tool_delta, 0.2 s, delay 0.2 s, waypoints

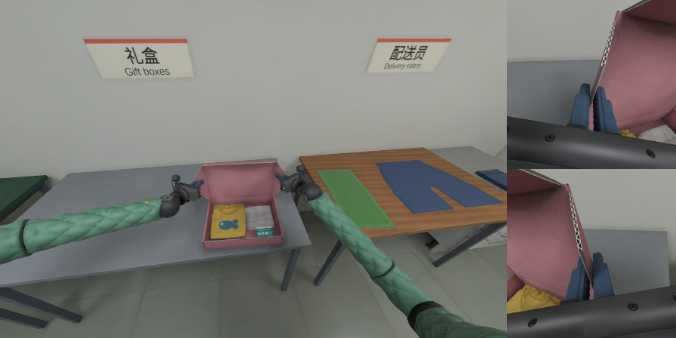R 129 568 660, -54 23 81, 83 -2 56, 7. L -263 570 613, 33 24 92, 94 1 -34, 7. Base. Camera 819, 0 62 78, 100 0 0

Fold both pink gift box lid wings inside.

R499492501478500506501 L500509502521500494501 B500500500
